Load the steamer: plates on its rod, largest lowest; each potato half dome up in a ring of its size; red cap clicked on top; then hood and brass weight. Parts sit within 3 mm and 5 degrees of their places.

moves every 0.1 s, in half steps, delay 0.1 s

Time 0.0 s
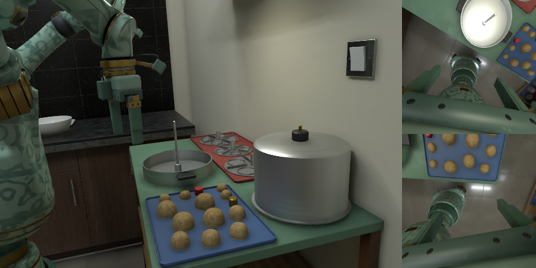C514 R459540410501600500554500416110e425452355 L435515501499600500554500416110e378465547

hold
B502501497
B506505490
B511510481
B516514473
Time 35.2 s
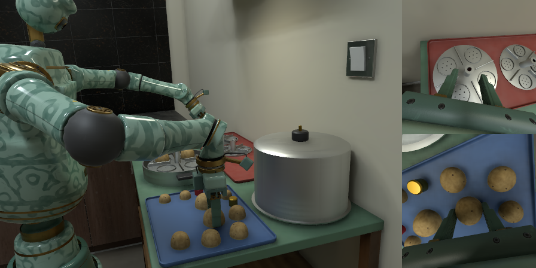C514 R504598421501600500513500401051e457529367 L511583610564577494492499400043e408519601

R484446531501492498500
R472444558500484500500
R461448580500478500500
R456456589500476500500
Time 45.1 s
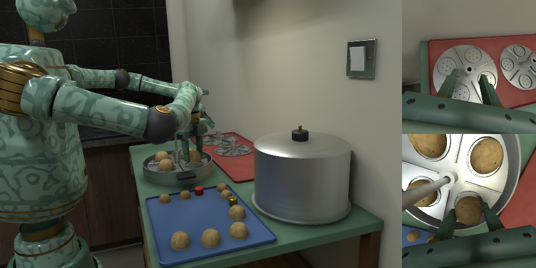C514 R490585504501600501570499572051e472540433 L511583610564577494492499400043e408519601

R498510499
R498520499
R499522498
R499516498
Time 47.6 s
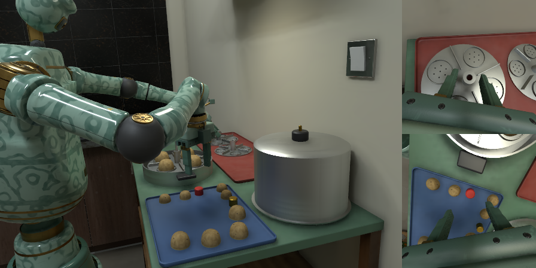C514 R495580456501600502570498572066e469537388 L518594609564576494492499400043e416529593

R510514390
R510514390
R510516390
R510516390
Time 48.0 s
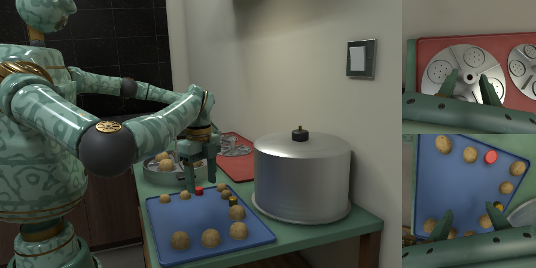C514 R497583432501600501570499571066e458536371 L518594609565576494492499400043e416529593

R512514391
R511512395
R508510412
R505508437
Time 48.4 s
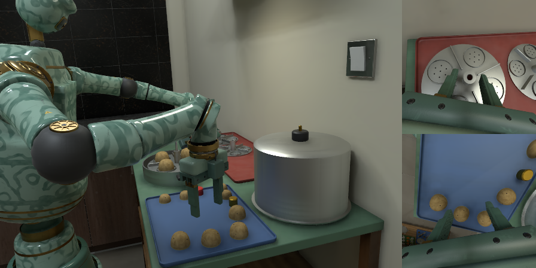C514 R500587406501600501570499571066e445531356 L518594609565576494492499400043e416529593

R504504468
hold
hold
hold
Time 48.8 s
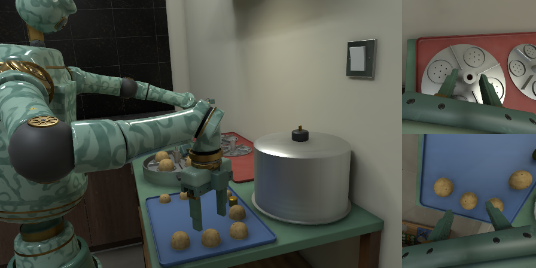C514 R501587400501600501570499571066e444530355 L518594609564576494492499400043e416529593

R498500499
hold
L500498500500500500460
L500498500500500500460
L498498499500500500468
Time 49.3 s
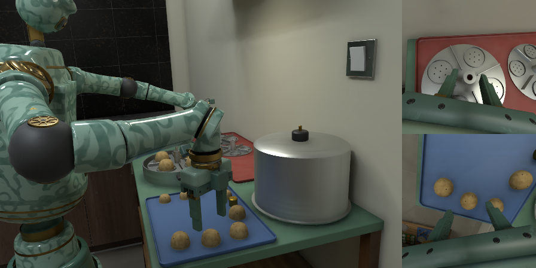C514 R501588400501600501570499571066e444530355 L518594609564576494492499400021e416529593

hold
L499486498
L497460495e492466514
L493434481
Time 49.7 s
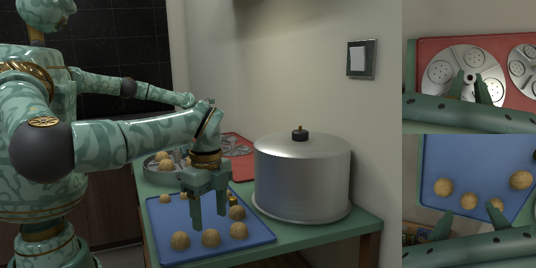C514 R501588400501600501570499571066e444530355 L518594609564576494492499400021e416528594

R498498499 L482418461500504500500
L472422441500506500500
L466432427500508500500
L465440416498508499500
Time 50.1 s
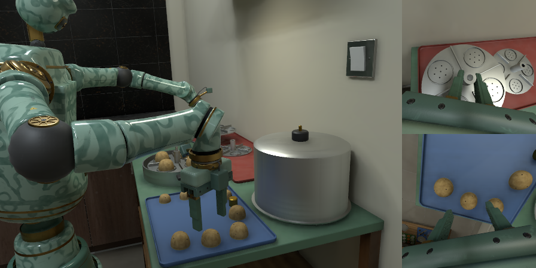C514 R501588400501600501570499571066e444530355 L513577599564576493490500401021e408512602

L463442414498508499500e475452513
L463444414500510500500e479454508
L463444414500510500500e482460505
L463444416500508500500e482462503
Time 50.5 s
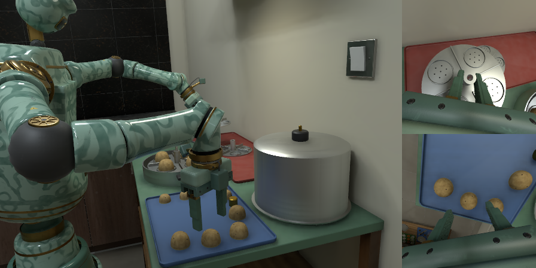C514 R501587400501600501570499571066e444530355 L507566583564576490484500401021e403504604

L463442414500508500500
L463444414500508500500
L463444414500510500500
L464444412500510500500
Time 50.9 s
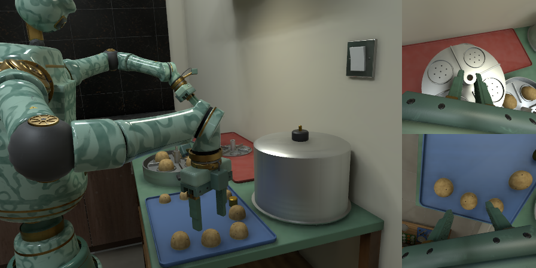C514 R501588400501600501570499571066e444530355 L498553563563576486478500402021e400495604

L463450409500510500500
L461458407498508499500
L460466404498508499500e517466480
L459476402500510500500e523460473
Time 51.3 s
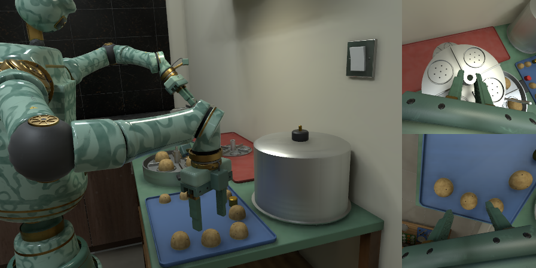C514 R501588400501600501570499571066e444530355 L490545547562576482473499404021e401490602

L457488401500510500500
L457498401500510500500
L457508401500508500500
L463512414500508500500
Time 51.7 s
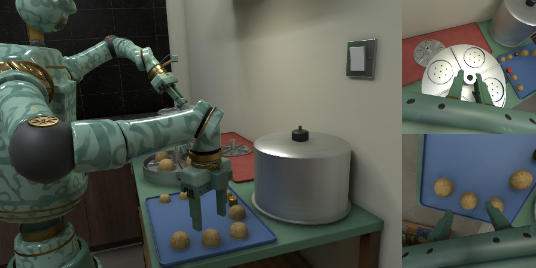C514 R501587400501600501570499571066e444530355 L480543523561577478466500406021e410482593

L472510433
L481506459500504500500
hold
L495498496
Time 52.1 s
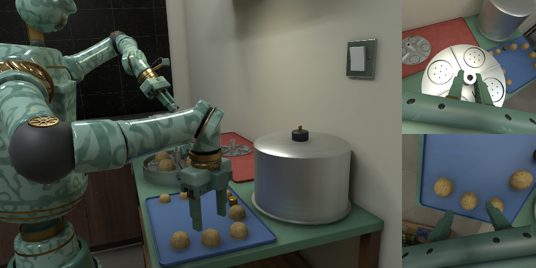C514 R501588400501600501570499571066e444530355 L475545511560577476463500407021e415481588

L498498501
hold
L500504500
L498516499498500499500
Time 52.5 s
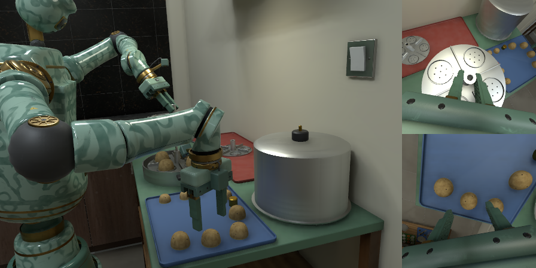C514 R501588400501600501570499571066e444530355 L475545511560577476463500407021e416481588

L498526499
L499532502
L498548501
L498568499
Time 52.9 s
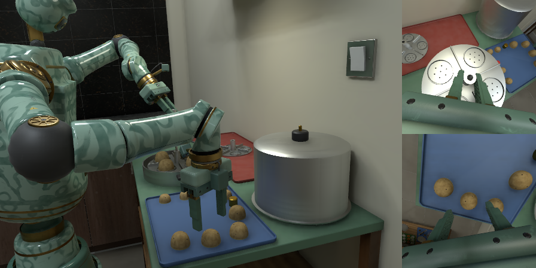C514 R501588400501600501570499571066e444530355 L475550511560576475463499407021e417485588

L498582499e526558495
L498586499
L498572501
L498548501
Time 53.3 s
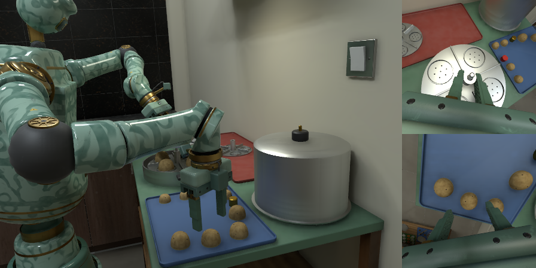C514 R501588400501600501570499571066e444530355 L475567511560576475463499407021e423497588

L498526501
L498510499
hold
hold
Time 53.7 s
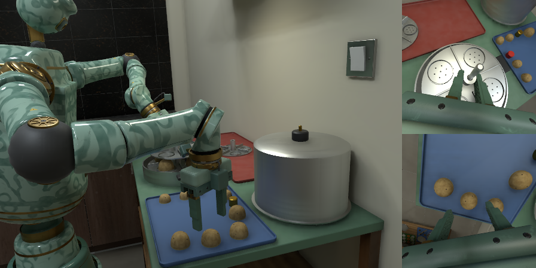C514 R501587400501600501570499571066e444530355 L475574511560576475463499407021e424504588

R500500500499500502489 L498500499502500501522
hold
L500500500500500500500
R498498499
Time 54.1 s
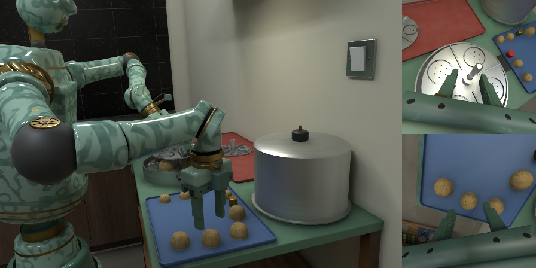C514 R501588400500600500570500571055e444530355 L475574511560577476463500407043e424503588

R498510501 L492486506
R498534501 L477466514
R498548501 L468446530
R498546499501502498500 L468432551500498500500e432442544
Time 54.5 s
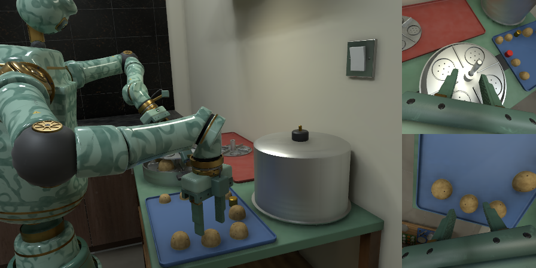C514 R501593400500600500570500571055e444532355 L472570513560576476463500407043e422501590

R498532499e496502501 L479430571500496500500e414446549
R498514499e498510501 L495438586500494500500
L512454598499494502500
L526458600499492502500
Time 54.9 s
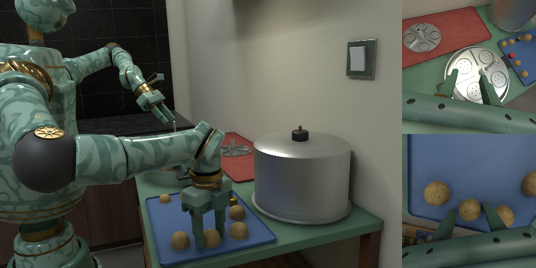C514 R501598400500600501571499571055e443535356 L470555532561576478466499406043e400491603

L528460600502492501500
L528462600502492501500
L529462603500492500500
L530464601500494500500
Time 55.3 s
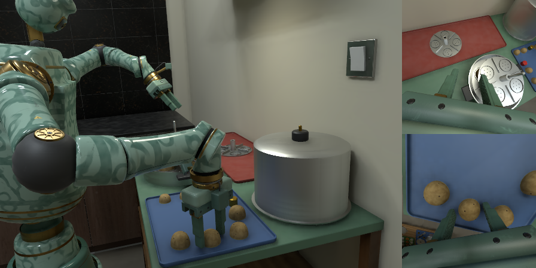C514 R501598400501600501571499571055e443534356 L475548551562576481471499404043e389491607

L529464599502494501500
L529462599502492501500
L525466589500492500500e487500502
L519474568500494500500e492492500
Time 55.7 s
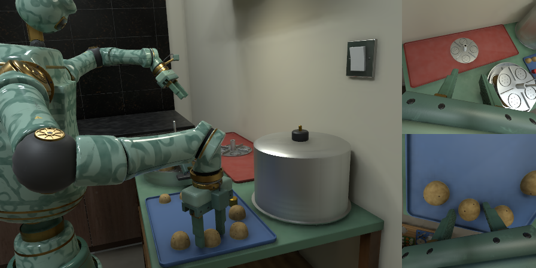C514 R501598400501600501571499571055e443534356 L483539574562577484476499403043e381493609

L512482543e498496499
R498500499 L505492518
hold
hold
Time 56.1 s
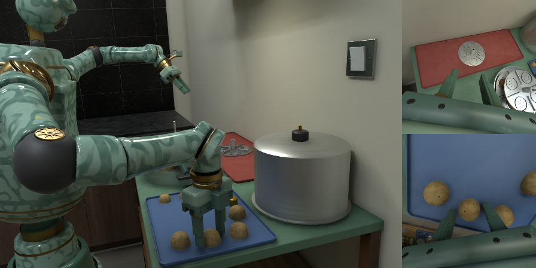C514 R501598400501600501571499571055e443534356 L484537580562577485477499403043e381493609

hold
R500498500500500500460
R500498500500500500460
R500500500500500500460
R500500500500500500490
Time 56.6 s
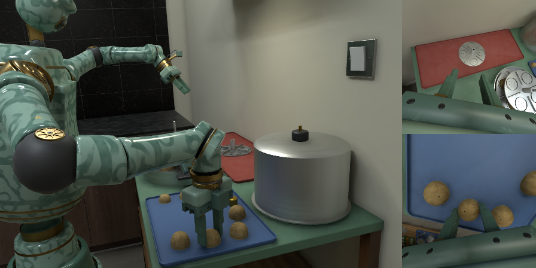C514 R501598400501600501571499571040e443534356 L484537580562577485477499403043e381493609

R496486505500500500490
R493464515500500500490
R483454537
R470460566
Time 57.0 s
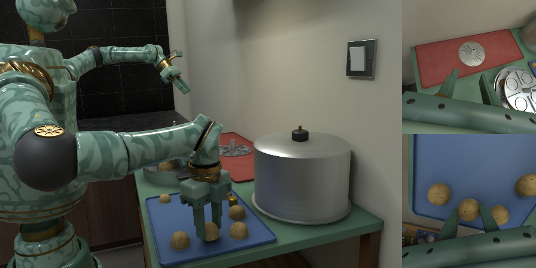C514 R499592404501600501571499570040e444533356 L484537580562577485477500403043e381493609

R459470586
R457476594
R457478595
R457478596
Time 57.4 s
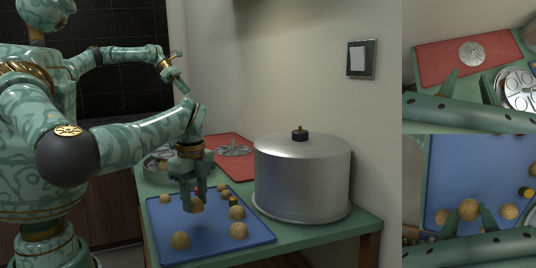C514 R491587421501600500571499570040e449535360 L484537580562577485477499403043e381493609

R457478596
R457478596
R457478596
R457476596502498501500
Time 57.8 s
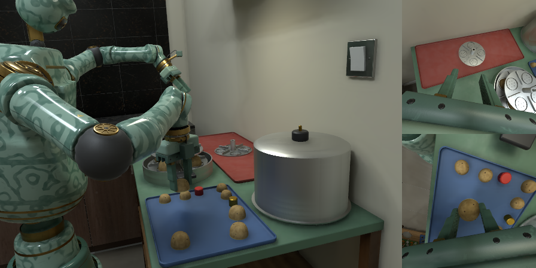C514 R482583442501600500571499571040e459537372 L484537580562577485477500403043e381493609

R457476596
R457478596
R457478596
R457476594e536488596
